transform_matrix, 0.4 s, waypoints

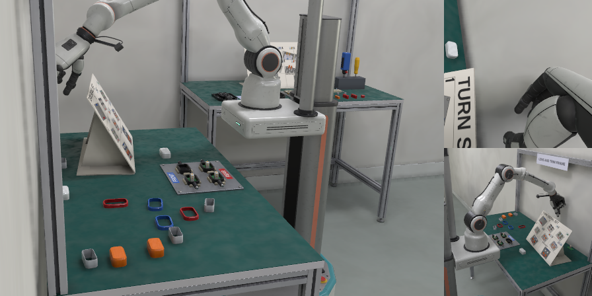R 810 68 1062, 22 -32 -92, 78 63 -3, 24, tips 21 35 176, 21 98 179, 9 62 105, -14 57 94, -30 55 84. Base. Camera 859 1889 1459, -31 -90 -31, -95 31 4
matrix: -0.589 0.778 0.218 0.810 0.710 0.627 -0.321 0.068 -0.387 -0.034 -0.921 1.062; gripper: 0.024; thumb: 0.021 0.035 0.176; index: 0.021 0.098 0.179; middle: 0.009 0.062 0.105; ring: -0.014 0.057 0.094; little: -0.030 0.055 0.084
base: 0.000 0.000 0.000

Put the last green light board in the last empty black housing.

matrix: -0.831 0.435 0.346 0.813 0.401 0.900 -0.169 -0.067 -0.385 -0.001 -0.923 1.005
